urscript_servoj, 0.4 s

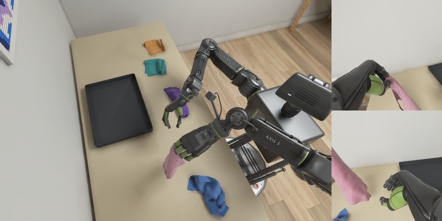R joints 110 70 -101 126 65 -42 100, 486 -162 956, 22 70 -68, 97 -24 6, 27, tips 15 25 125, 21 67 126, 4 67 125, -13 68 122, -27 70 109. L joints 152 15 -119 86 96 -64 87, 537 25 1169, 37 -17 -91, -91 -27 -32, 0, tips 15 -43 122, 21 -56 125, 4 -54 124, -12 -51 122, -28 -53 110. Torso joints 257. Base. Camera 669 256 1835, -17 -49 -85, -95 32 0
servoj([1.9245, 1.2283, -1.7616, 2.2046, 1.1284, -0.7302, 1.7529]) # right
rq_move(183) # right
set_thumb([0.015, 0.025, 0.125]) # right
set_index([0.021, 0.067, 0.126]) # right
set_middle([0.004, 0.067, 0.125]) # right
set_ring([-0.013, 0.068, 0.122]) # right
set_little([-0.027, 0.070, 0.109]) # right
servoj([2.6492, 0.2573, -2.0694, 1.5025, 1.6809, -1.1236, 1.5257]) # left
rq_move(255) # left
set_thumb([0.015, -0.043, 0.122]) # left
set_index([0.021, -0.056, 0.125]) # left
set_middle([0.004, -0.054, 0.124]) # left
set_ring([-0.012, -0.051, 0.122]) # left
set_little([-0.028, -0.053, 0.110]) # left
set_torso([0.257])
set_base([0.000, 0.000, 0.0000])

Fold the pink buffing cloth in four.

servoj([1.9230, 1.1377, -1.7250, 2.2560, 0.9786, -0.8480, 2.0157]) # right
rq_move(186) # right
set_thumb([0.015, 0.026, 0.125]) # right
set_index([0.021, 0.068, 0.126]) # right
servoj([2.5843, 0.1869, -2.0056, 1.4137, 1.5624, -1.3265, 1.6547]) # left
set_thumb([0.017, -0.053, 0.118]) # left
set_index([0.020, -0.048, 0.122]) # left
set_middle([0.004, -0.053, 0.123]) # left
set_base([0.000, 0.000, -0.0002])
